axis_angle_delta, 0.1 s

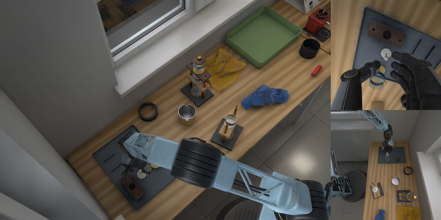R 725 29 117, 0 0 -100, 99 -13 0, 28, tips 0 -27 175, 30 24 178, 0 24 178, -30 24 178. Camera 340 422 1564, 24 -43 -87, -91 -41 -5

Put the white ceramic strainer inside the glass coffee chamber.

position: 0.0 0.0 -0.4; rotation: 0.57 -0.82 -0.04 0.1; gripper: 2.7; thumb: 0.0 0.0 0.0; ring: 0.0 0.0 0.0
